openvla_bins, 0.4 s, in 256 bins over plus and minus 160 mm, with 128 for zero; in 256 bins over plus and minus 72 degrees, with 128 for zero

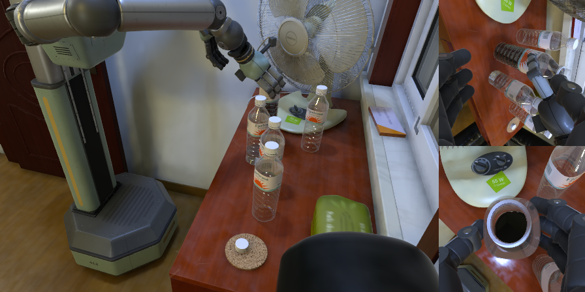R 159 -189 1009, 57 45 69, 48 50 -72, 51, tips 0 -35 144, 23 27 147, 0 34 146, -23 31 147. L 44 -300 1051, 64 72 27, 64 -31 -70, 88, tips 0 54 145, 23 -52 147, 0 -52 146, -23 -52 147. Camera 1438, 0 -81 -58

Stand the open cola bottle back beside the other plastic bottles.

160 151 72 128 127 127 74 128 128 128 128 128 128 128 128 128 128 128 128 128 128 128 128 128 128 179 128 128 128 128 128 128 128 128 128 128 128 128
